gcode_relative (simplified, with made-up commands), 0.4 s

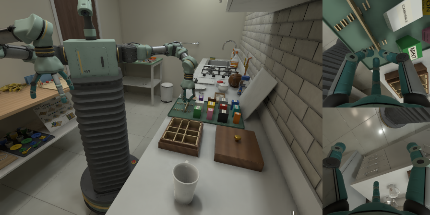R 434 -121 283, 0 -1 -100, 1 100 -1, 142, tips 0 -82 146, 71 41 146, -71 41 146. L 214 562 90, 0 -1 -100, 55 84 -1, 13, tips 0 15 146, 13 -8 147, -12 -7 146. Base. Camera 1149 115 533, -86 25 -44, 27 96 1

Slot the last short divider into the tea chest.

T1 G91 G1 X0.0 Y0.0 Z0.0 A0.0 B0.0 C0.0 S141.6
T2 G91 G1 X0.1 Y0.1 Z-7.4 A0.0 B0.0 C0.0 S13.6
